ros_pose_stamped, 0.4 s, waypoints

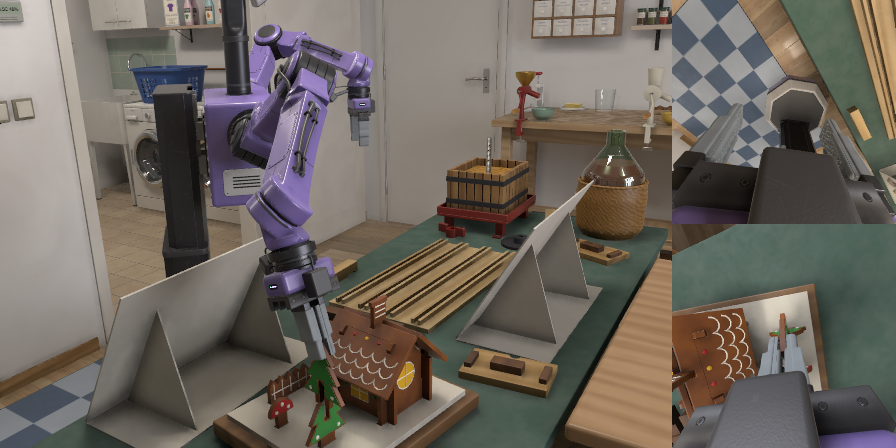R 111 -862 192, 18 -28 -94, -83 -55 0, 8. L 423 165 310, 0 -1 -100, -1 -100 1, 94. Camera -14 -1664 625, 18 94 -29, 98 -20 -4
right_pose: {position: {x: 0.1111, y: -0.8616, z: 0.1916}, orientation: {x: 0.869, y: -0.465, z: 0.149, w: 0.080}}
right_gripper: {position: 0.0080}
left_pose: {position: {x: 0.4235, y: 0.1646, z: 0.3095}, orientation: {x: 1.000, y: -0.006, z: -0.001, w: 0.003}}
left_gripper: {position: 0.0940}

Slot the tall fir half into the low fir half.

right_pose: {position: {x: 0.1121, y: -0.8623, z: 0.1601}, orientation: {x: 0.869, y: -0.464, z: 0.149, w: 0.080}}
right_gripper: {position: 0.0088}
left_pose: {position: {x: 0.4232, y: 0.1638, z: 0.3093}, orientation: {x: 1.000, y: -0.007, z: -0.001, w: 0.003}}
